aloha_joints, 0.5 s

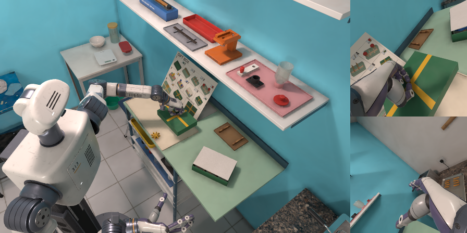R joints 9 16 -14 141 12 -49 98, 500 -82 428, 50 86 3, 86 -50 8, 96, tips 15 -12 123, 21 106 124, 4 106 125, -13 107 122, -28 104 102. L joints -48 52 41 101 55 -42 12, 352 626 98, 7 3 -100, -92 -38 -7, 0, tips 18 -36 106, 19 -54 108, 7 -44 67, -10 -42 59, -22 -40 54. Torso joints 889. Camera 562 -422 1248, -14 66 -74, 98 22 1
[-0.829, 0.911, 0.712, 1.764, 0.967, -0.735, 0.208, 0.00, 0.018, -0.036, 0.106, 0.019, -0.054, 0.108, 0.007, -0.044, 0.067, -0.010, -0.042, 0.059, -0.022, -0.040, 0.054, 0.150, 0.284, -0.247, 2.462, 0.206, -0.854, 1.715, 1.00, 0.015, -0.012, 0.123, 0.021, 0.106, 0.124, 0.004, 0.106, 0.125, -0.013, 0.107, 0.122, -0.028, 0.104, 0.102, 0.889]

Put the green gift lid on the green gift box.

[-0.831, 0.914, 0.723, 1.777, 0.966, -0.751, 0.217, 0.00, 0.018, -0.041, 0.104, 0.020, -0.050, 0.106, 0.007, -0.045, 0.065, -0.011, -0.043, 0.057, -0.022, -0.041, 0.053, 0.149, 0.285, -0.246, 2.463, 0.207, -0.854, 1.715, 1.00, 0.015, -0.012, 0.123, 0.021, 0.106, 0.124, 0.004, 0.106, 0.125, -0.013, 0.107, 0.122, -0.028, 0.104, 0.102, 0.889]
